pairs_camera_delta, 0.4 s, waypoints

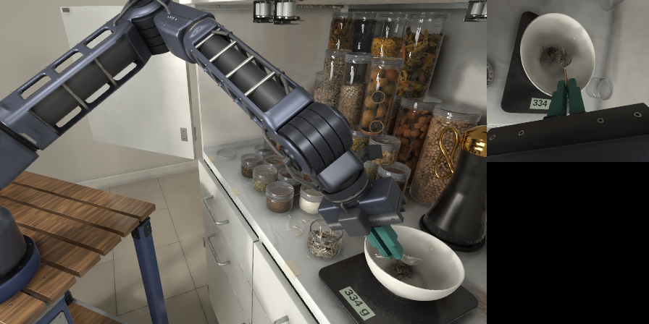R 232 138 464, 60 76 25, 64 -27 -73, 6. Camera 453, 0 -89 -46

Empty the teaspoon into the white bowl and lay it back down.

position x=+1 y=+3 z=+4 rotation rx=-16.1 ry=-7.7 rz=-6.8 grip=-6
